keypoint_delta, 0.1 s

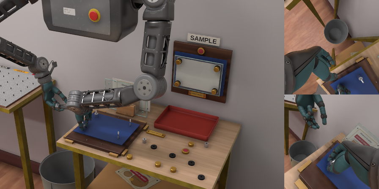R -258 980 1509, 0 100 2, 18 -2 98, 11, tips 14 32 125, 24 58 126, 6 60 126, -10 43 56. L -360 931 1619, 78 50 -37, 46 -86 -20, 30, tips 15 -24 125, 24 -69 125, 6 -70 126, -10 -40 66. Base. Camera 1025, 1 47 88, 100 -1 0

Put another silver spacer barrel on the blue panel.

R500500500499501495501500504t500497500i499503500m500503500r500500500 L500500500498504501502496499t500500500i500501501r500500500 B500500500
